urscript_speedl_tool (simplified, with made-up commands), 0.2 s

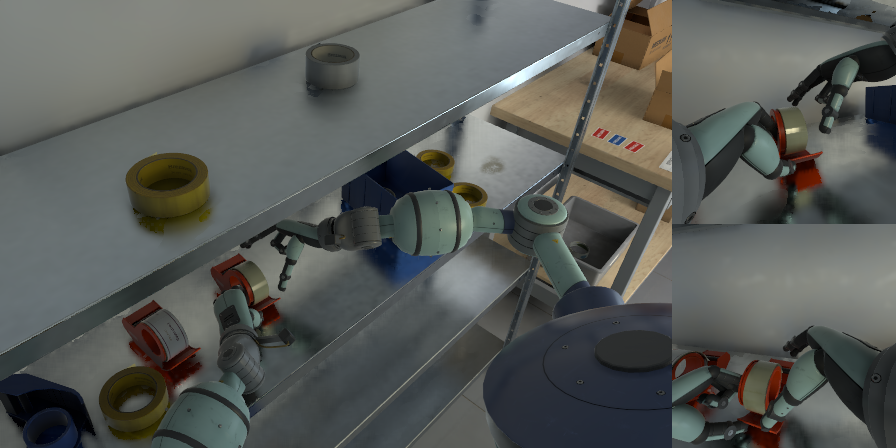R -112 795 854, -60 76 -25, -64 -28 72, 96, tips 15 -13 123, 24 106 124, 6 106 126, -10 41 66. L -133 852 796, 20 69 69, 57 49 -66, 15, tips 15 -26 124, 15 -68 125, 6 -45 63, -10 -43 56. Camera 887, 2 63 78, 100 -3 0

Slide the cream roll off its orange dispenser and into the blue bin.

right: speedl(in_tool([0.016, 0.000, 0.112, 0.02, 0.00, -0.03]), a=5)
right: rq_move(1)
right: set_thumb([0.000, 0.007, 0.001])
right: set_index([0.000, 0.000, 0.000])
right: set_middle([0.000, 0.000, 0.000])
right: set_ring([0.000, 0.000, 0.000])
left: speedl(in_tool([0.000, 0.000, 0.000, 0.00, 0.00, 0.00]), a=5)
left: rq_move(255)
left: set_thumb([0.000, 0.000, 0.000])
left: set_index([0.000, 0.000, 0.000])
left: set_middle([0.000, 0.000, 0.000])
left: set_ring([0.000, 0.000, 0.000])
